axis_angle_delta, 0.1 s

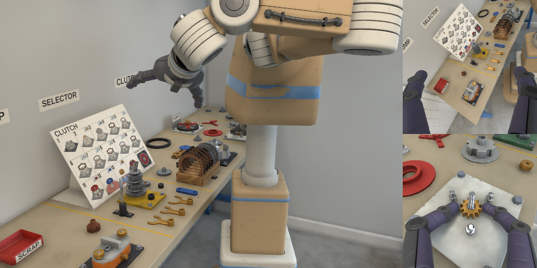R 37 -724 884, 16 -83 -54, -98 -19 0, 33, tips 0 -24 145, 0 26 146. L 247 386 1342, 36 -77 -53, -92 -21 -32, 126, tips 0 75 146, 0 -74 147. Base. Camera 122 1136 1511, 6 -94 -32, -100 -6 0

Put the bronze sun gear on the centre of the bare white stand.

right position: 0.0 0.1 -0.1; rotation: 0.86 0.50 -0.03 0.2; gripper: 4.6; thumb: 0.0 -0.8 0.1; index: 0.0 0.6 0.0
left position: 0.0 0.0 0.0; rotation: 1.00 -0.04 -0.01 0.1
base: 0.0 0.0 0.0
